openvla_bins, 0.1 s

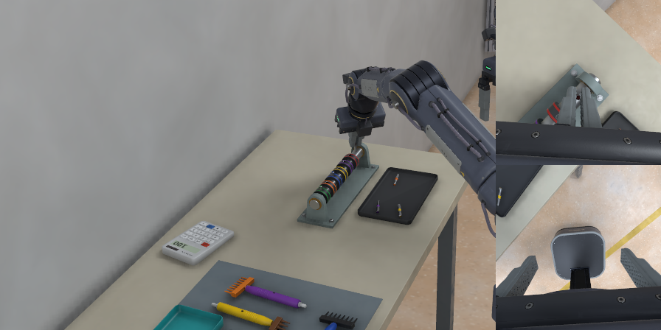R 565 -124 1798, 9 88 47, 92 -25 30, 110. L 269 -60 2070, -1 57 82, 97 -18 14, 6. Camera 1032, -9 -88 -47

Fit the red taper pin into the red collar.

128 128 128 128 128 128 255 127 122 125 128 128 128 0
